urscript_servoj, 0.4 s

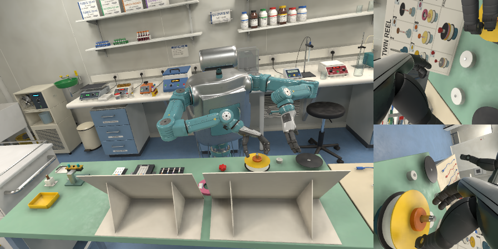R joints 91 32 -81 113 54 -56 1, 536 -9 104, 48 -4 -87, 21 98 7, 67, tips 15 6 125, 21 88 126, 4 88 126. L joints 98 37 -77 107 50 -80 21, 603 149 153, 30 37 -88, -78 62 0, 96, tips 15 27 115, 21 -120 115, 4 -120 117. Torso joints 226. Base. Camera 1305 -445 715, -88 15 -44, 24 96 -14
servoj([1.5934, 0.5543, -1.4110, 1.9783, 0.9378, -0.9852, 0.0212]) # right
rq_move(76) # right
set_thumb([0.015, 0.006, 0.125]) # right
set_index([0.021, 0.088, 0.126]) # right
set_middle([0.004, 0.088, 0.126]) # right
servoj([1.7030, 0.6425, -1.3390, 1.8618, 0.8733, -1.3905, 0.3655]) # left
rq_move(0) # left
set_thumb([0.015, 0.027, 0.115]) # left
set_index([0.021, -0.120, 0.115]) # left
set_middle([0.004, -0.120, 0.117]) # left
set_torso([0.226])
set_base([0.000, 0.000, 0.0000])

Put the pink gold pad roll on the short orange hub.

servoj([1.6397, 0.7471, -1.3601, 2.0100, 1.1389, -1.0245, 0.0119]) # right
rq_move(0) # right
set_thumb([0.015, -0.018, 0.121]) # right
set_index([0.022, 0.111, 0.122]) # right
set_middle([0.004, 0.112, 0.123]) # right
servoj([1.7015, 0.6424, -1.3397, 1.8610, 0.8723, -1.3890, 0.3656]) # left
set_thumb([0.016, 0.026, 0.114]) # left
